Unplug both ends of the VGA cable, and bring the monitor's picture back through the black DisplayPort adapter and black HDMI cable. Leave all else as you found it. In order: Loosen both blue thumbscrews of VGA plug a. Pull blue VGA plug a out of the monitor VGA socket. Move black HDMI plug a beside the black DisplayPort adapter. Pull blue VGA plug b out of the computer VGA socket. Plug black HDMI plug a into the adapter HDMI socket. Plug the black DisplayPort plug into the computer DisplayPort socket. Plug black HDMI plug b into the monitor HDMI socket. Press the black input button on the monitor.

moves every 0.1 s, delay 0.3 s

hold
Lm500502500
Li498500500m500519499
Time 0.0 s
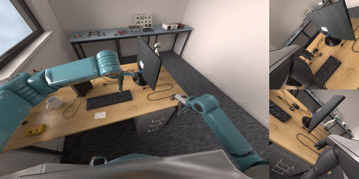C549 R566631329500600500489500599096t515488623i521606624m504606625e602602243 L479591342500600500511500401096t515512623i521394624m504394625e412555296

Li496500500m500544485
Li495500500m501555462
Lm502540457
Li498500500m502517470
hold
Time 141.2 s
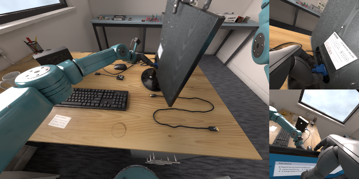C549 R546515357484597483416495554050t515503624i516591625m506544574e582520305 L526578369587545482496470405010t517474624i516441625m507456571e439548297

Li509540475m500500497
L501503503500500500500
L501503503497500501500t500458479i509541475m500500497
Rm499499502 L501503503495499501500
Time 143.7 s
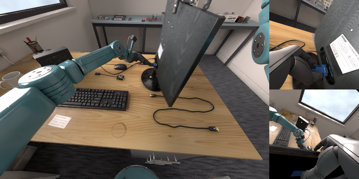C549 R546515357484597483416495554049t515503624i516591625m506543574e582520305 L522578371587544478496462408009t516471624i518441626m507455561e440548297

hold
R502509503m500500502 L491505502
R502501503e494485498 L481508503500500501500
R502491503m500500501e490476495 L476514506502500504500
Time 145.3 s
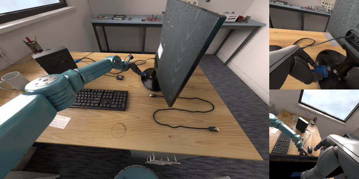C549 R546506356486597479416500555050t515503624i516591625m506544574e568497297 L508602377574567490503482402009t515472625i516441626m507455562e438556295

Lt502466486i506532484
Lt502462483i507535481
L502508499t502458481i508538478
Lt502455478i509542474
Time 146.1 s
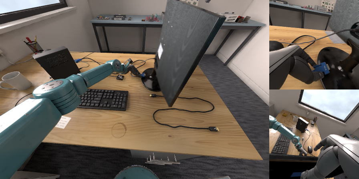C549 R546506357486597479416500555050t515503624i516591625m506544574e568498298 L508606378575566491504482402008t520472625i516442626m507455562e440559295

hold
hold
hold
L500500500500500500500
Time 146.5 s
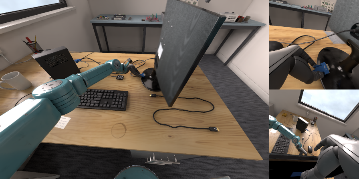C549 R546506356486597479416500555050t515503624i516591625m506544574e568497297 L507606378575565490503482402008t519471625i516442626m507455562e440559294

L500500500
hold
hold
L500500500t501454476
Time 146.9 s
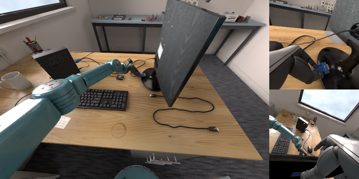C549 R546506356486597479416500555050t515503624i516591625m506544574e568497297 L507606378575565491503482402008t519471625i516441626m507455562e439559294

hold
hold
hold
Lt501459481i509540476
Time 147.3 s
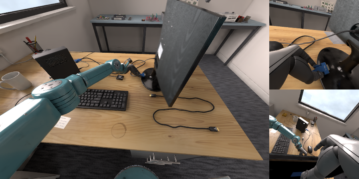C549 R546506356486597479416500555050t515503624i516591625m506544574e568497297 L507605378575565491503482402008t518471625i516441626m507455562e439558294

Lt500480494i504520492
Lt501500500i500499500
Lt500501500
Li498499500
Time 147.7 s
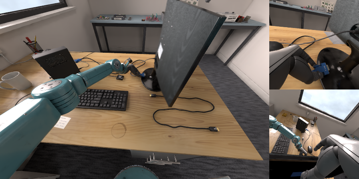C549 R546506357486597479416500555050t515503624i516591625m506544574e568497297 L507605378575565491503482402009t518472625i517441626m507454562e439558294

Lt500501499i499499499
Lt500503499i499497499
Lt499506499i499489499m500502504
Lt498511500i500485500m500503505
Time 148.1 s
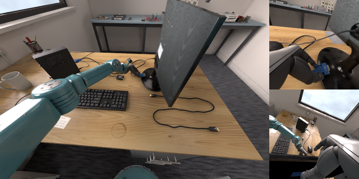C549 R546506357486597479416500555050t515503624i516591625m506544574e568497297 L507606378575565491503482402013t518475625i516439626m507454562e439558294

Lt498508500m500501505
Lt498504500i500495500m500500506
Lt499500500m499500506
Lm499500505
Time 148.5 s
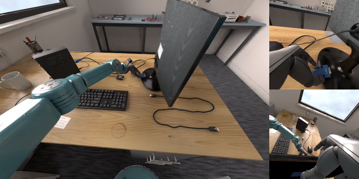C549 R546506357486597479416500555050t515503624i516591625m506544574e568497297 L507606378575565491503482402028t516484624i515425625m507457567e439558294

hold
hold
hold
Lm500500501
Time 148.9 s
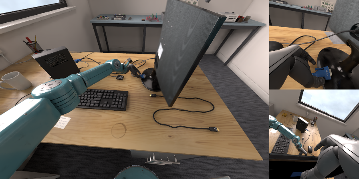C549 R546506357486597479416500555050t515503624i516591625m506544574e568497297 L507606378575565491503482402029t516484624i515424625m506457573e439558294

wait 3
L503498498500500503500
L505495495
L503484493500500502500
L498475491
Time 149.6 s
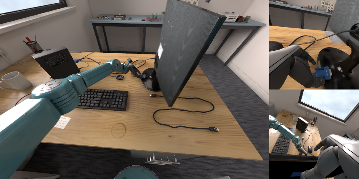C549 R546506357486597479416500555050t515503624i516591625m506544574e568497297 L508605377574567491504482402029t515484624i515424625m506457574e439558294

L497471488t500498500
L498474485
L498479486
L499486490e487485499
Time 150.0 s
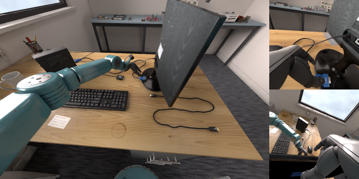C549 R546506357486597479416500555050t515503624i516591625m506544574e568497297 L508596374573568491504482402028t516484624i515424625m506457574e431551295

L500492495
L500498499500500500500
hold
hold
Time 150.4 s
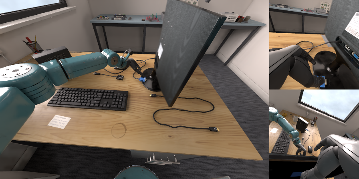C549 R546506357486597479416500555050t515503624i516591625m506544574e569498297 L508590369573568491504482402027t516483625i515424625m506457574e425545295

hold
hold
L500499499
L500498498
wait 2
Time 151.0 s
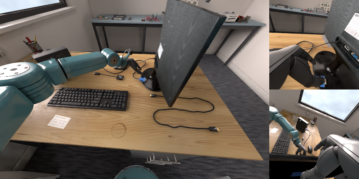C549 R546506356486597479416500555050t515503624i516591625m506544574e569498297 L508590369573568491504482402027t516483625i515424625m506457574e425545295

hold
Li500499500
Lt500504501i500494501
Lt499514501i499484501
Lt500523500i500477500
Lt500524498i501478498
Lt500516497i501487497
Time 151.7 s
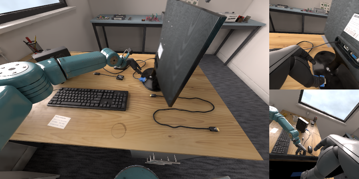C549 R546506356486597479416500555050t515503624i516591625m506544574e569498297 L507589369573568491504483402032t515485625i515420626m506457574e425544295

hold
hold
hold
hold
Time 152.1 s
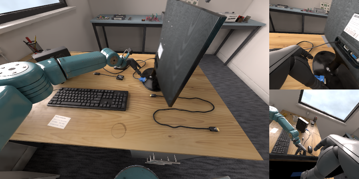C549 R546506356486597479416500555050t515503624i516591625m506544574e569498297 L507589369573568491504483402068t515510624i515397625m506457574e425544295

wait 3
L504500491501502502500t500493501i500502500
L508500482503503505500t500487501i500507500
L513502472505505509500t500486500i500510500
L516507464506506512500t500487494i500508498
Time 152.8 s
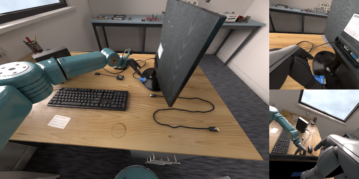C549 R546506356486597479416500555050t515503624i516591625m506544574e569498297 L508589369573568491504483402069t515512623i515399625m506457574e425544295

L518514459506505513500t500487487i500509490e503487501
L517518457506504512500t500488484i500512482e505493501
L514521460506504510500t501490488i501510484e505501501
L511520465505504508500t501495494i501509492e505506501
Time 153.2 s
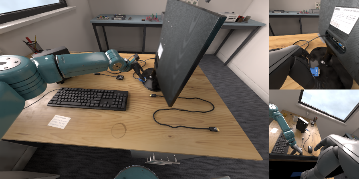C549 R546506356486597479416500555050t515503624i516591625m506544574e569498297 L513592356562578491499490400044t515493621i515411625m506457574e424538295

L508516473504503506500i500503498e505507501
L505511482503502504500t500495500i500505500e504505501
L502506491502501502500t500494499i501504499m500500499
Lt500499500i500502500m501500500
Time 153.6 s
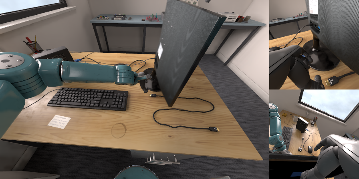C549 R546506357486597479416500555050t515503624i516591625m506544574e569498297 L518600340550587495494498400026t516482607i516425608m506457574e426540295

Lt500500499i500503499
Lt500493498i501509497m500500498
L501501500t500498500i500502500m499500500
L506505499t500498500i500501500
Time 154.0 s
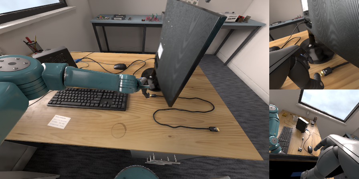C549 R546506356486597479416500555050t515503624i516591625m506544574e569498297 L519603336547588497493500400020t516478606i517429607m506457574e427540295

L511510498499501501500t500501501i499497502m500500501
L515514498t501500501
L516515498
L512513499i500499500
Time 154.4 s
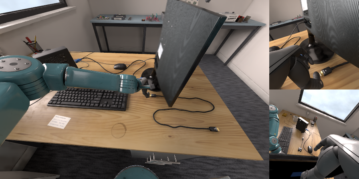C549 R546506356486597479416500555050t515503624i516591625m506544574e569498297 L521604336547588497493500400015t516475606i517433607m506457574e429542296

L508511499
L506509499
L505509499500501500500
L503508499
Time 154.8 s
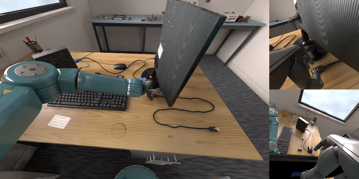C549 R546506356486597479416500555050t515503624i516591625m506544574e569498297 L526610336546588496492499400016t517475607i517431608m506457574e434546296

hold
Li500499502
hold
Lt500497500i500501502
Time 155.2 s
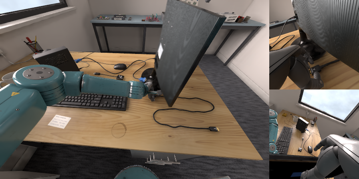C549 R546506357486597479416500555050t515503624i516591625m506544574e569498298 L528611336547588497492501400016t517475607i517432606m506457574e435548296

Lt500495500i500504501
hold
Li500504500
Lt500498499i500504500
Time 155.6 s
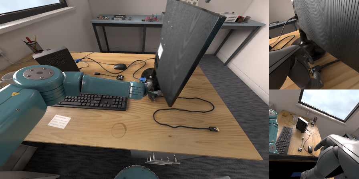C549 R546506357486597479416500555050t515503624i516591625m506544574e569498298 L528611336547588498492502400013t517473607i517432607m506457574e435548296

Li500504500
Lt500498500
Lt500498500i500504500
Lt500498500
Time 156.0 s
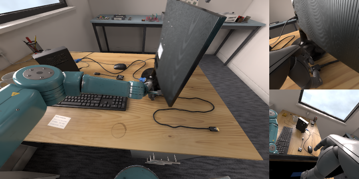C549 R546506357486597479416500555050t515503624i516591625m506544574e569498298 L528611336547588498492502400008t517469606i517434607m506457574e435548296

Lt500498500i500504500
Lt500498500i500499500
Lt500498500
Lt501499499i501503499m500500499
Lm500500498
hold
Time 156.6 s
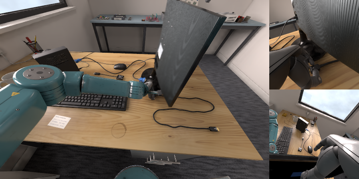C549 R546506357486597479416500555050t515503624i516591625m506544574e569498298 L528611336547588497492502400006t517467606i518434607m506457574e435548296

Li500503500m500500498
hold
hold
hold
hold
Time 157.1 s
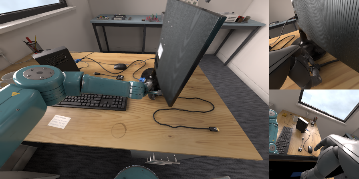C549 R546506356486597479416500555050t515503624i516591625m506544574e569498298 L528611336547588497492501400006t518467606i518435606m506457572e435548296

hold
hold
hold
hold
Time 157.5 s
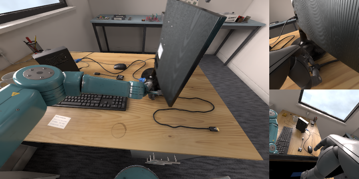C549 R546506356486597479416500555050t515503624i516591625m506544574e569498298 L528611336547588497492501400006t518467606i518435606m506457571e435548296

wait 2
L501505497i500501500
L501504497i500499500
L501503494t500501500e501497500
L500503491t500502500i500498500e500498500
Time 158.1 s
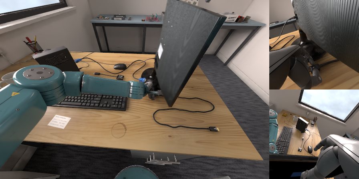C549 R546506356486597479416500555050t515503624i516591625m506544574e569498298 L528611336547588497492501400006t518467606i518435606m506457571e435548296

L500503489t500503500i500498500e499500500
L499503490t500503500
L499502491
L499502493
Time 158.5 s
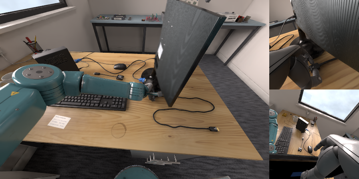C549 R546506356486597479416500555050t515503624i516591625m506544574e569498297 L528612333546588496491500400008t518468606i518433606m506457571e435547296

L500502495
hold
hold
hold
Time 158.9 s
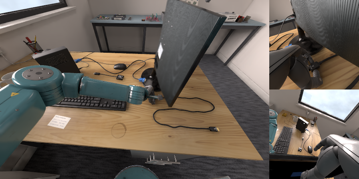C549 R546506356486597479416500555050t515503624i516591625m506544574e569498297 L528612330546588495491499400010t518470605i518432606m506457571e434548296

L500502501t499496501i499503501m500500503
L500503502
Li500504501
Lt499501501i500502501
Lt500498498i501504498m500500499
Lt500492496i501509496m500500497
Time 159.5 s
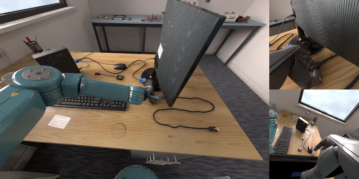C549 R546506357486597479416500555050t515503624i516591625m506544574e569498298 L528612330547588495491500400007t518467606i517434607m506457574e434548296

Lt501487493i502513494
Lt501488494m500500497
Lt501487494i502513495m500500497
Li502514494m500500497
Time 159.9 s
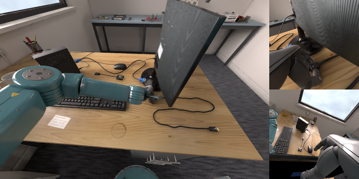C549 R546506357486597479416500555050t515503624i516591625m506544574e569498298 L528612330546588496491500400006t518467605i518435606m506457571e434548296

Lt501486493m500500497
Lm500500497
hold
L500502500m500500497
L499495500
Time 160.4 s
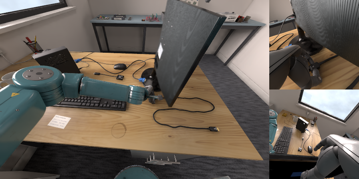C549 R546506357486597479416500555050t515503624i516591625m506544574e569498298 L528612330547588496491500400005t518467606i518436607m506457566e434548296

L495487501500500500500
L484482504t501488494i502512494m500499499e485484500
L474484507t501492496i502508496m500499499e476483498
L473487507t500495497i501506497m500499499e475487497
L478491506m500499499e480491497
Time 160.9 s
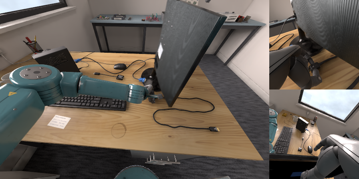C549 R546506356486597479416500555050t515503624i516591625m506544574e569498297 L526609330546588496491500400005t518467606i518436607m506457564e431545296

L488495503
hold
L500500500
hold
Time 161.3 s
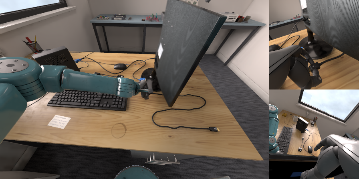C549 R546506356486597479416500555050t515503624i516591625m506544574e569498297 L516604333547588496491500400006t518467606i518436607m506455563e423540295

L499500501
L492499505500502499500
L483499511501504499500
L473499517501506499500
L468500521500508498500e478488493
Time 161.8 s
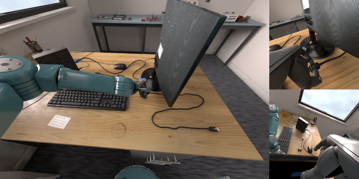C549 R546506356486597479416500555050t515503624i516591625m506544574e569498297 L515604333547588495491500400007t518467606i518436607m506455562e421540294

L465500524500509497500e481482493
L466499524500509497500e489478494
L472500522500508498500t501492497i501508497e500478498
L480500521501506499500t501491496i502509496e505485501
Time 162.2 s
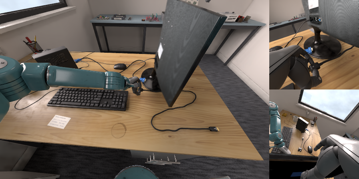C549 R546506356486597479416500555050t515503624i516591625m506544574e569498297 L504604341548587491481501402007t518467606i518436607m506455562e413536291

L485501521501504500500t501489495i502511495e500505501
L487503525501504500500t501490496i502509496e494530500
L487507532500505500500t501495498i501505498e498547500
L489510531500505500500e507544502
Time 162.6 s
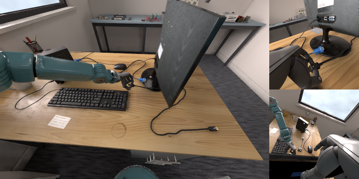C549 R546506357486597479416500555050t515503624i516591625m506544574e569498297 L493603350549586487471502404006t518467606i518436607m506455562e413531291

L492510525500504500500e513532502
L496509516t501493497i501507496e513520502
L498510508t500495498i500506497e509512501
L500511503t501494497i501507497e505509500
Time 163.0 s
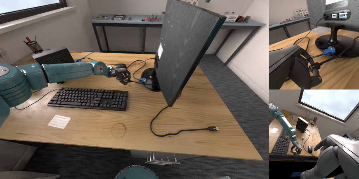C549 R546506356486597479416500555050t515503624i516591625m506544574e569498297 L488606362548586484465502406006t518467606i518436607m506455562e415548292

L499512501e503508500
L500509500e502506500
L500504500e502503500
Re499499499 Le501501500
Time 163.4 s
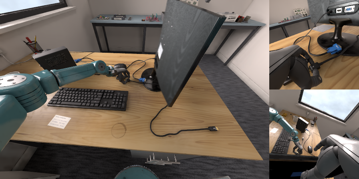C549 R546506357486597479416500555050t515503624i516591625m506544574e569498297 L487611365548586483464502407007t518467606i518436607m506455562e418553292

Lt500492497i501508497
Lt500493498i501506497
Re497497498 L500500500i501507497
Lt500492497i501508497
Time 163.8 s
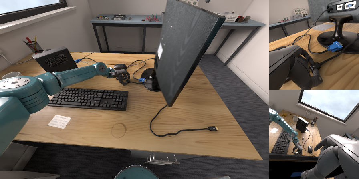C549 R546506357486597479416500555050t515503624i516591625m506544574e568498298 L487613366548586484464502407007t519467606i518436607m506455562e418554292

R500500500
hold
hold
L500500500
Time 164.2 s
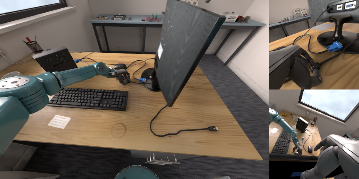C549 R546506357486597479416500555050t515503624i516591625m506544574e568497297 L487612365548586484464502407007t518467606i518436607m506455562e418554292

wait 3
Lt500495498i501505498
Lt500499500i500501500
Lt500501500i500499500
Lt500502500i500498500
Lt500502500i500498500
Lt500503500i500497500
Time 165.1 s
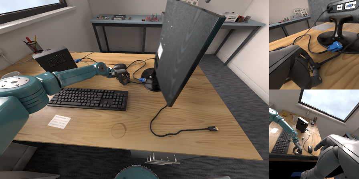C549 R546506357486597479416500555050t515503624i516591625m506544574e568497297 L487612365548586484464502407007t518468606i518436608m506455562e418553292

Lt499508501i499495500m500501503
Lt498509502m500501506
Lt498508502
Lt498506500m500500506
